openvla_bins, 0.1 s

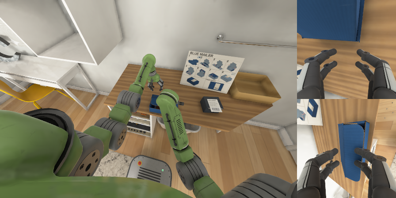R 120 14 664, 16 3 99, -17 99 -1, 40, tips 19 -28 146, 18 28 147, -18 28 146, -18 -28 146. L 68 -92 825, 27 60 75, -94 -2 35, 50, tips 19 33 147, 18 -33 147, -18 -33 147, -18 33 147. Base. Camera 722, -3 -59 -81

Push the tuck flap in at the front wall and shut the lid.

128 128 128 128 128 128 82 128 128 128 128 128 128 128 128 128 128 128 128 141 135 134 126 131 126 101 128 128 128 128 128 128 128 128 128 128 128 128 128 128 128
